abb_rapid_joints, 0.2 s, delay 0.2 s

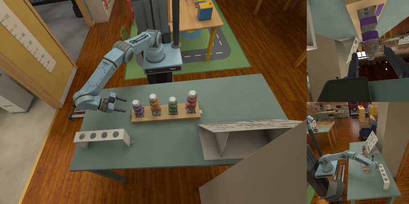R joints 21 62 -18 43 9 138 6, 681 -163 162, 0 81 -59, -100 -1 -1, 57. Torso joints 498. Base. Camera 1086 75 806, -56 -10 -82, 2 99 -13
MoveAbsJ [21.3,61.7,-17.9,42.5,8.5,138.1,5.6], vmax, fine, tool0;
g_MoveTo 57.1;
Set_torso [497.6];
Set_base [0.0,0.0,0.0];

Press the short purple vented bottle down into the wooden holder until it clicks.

MoveAbsJ [22.6,65.2,-15.7,26.7,3.7,148.2,9.8], vmax, fine, tool0;
Set_base [0.0,-0.1,0.0];
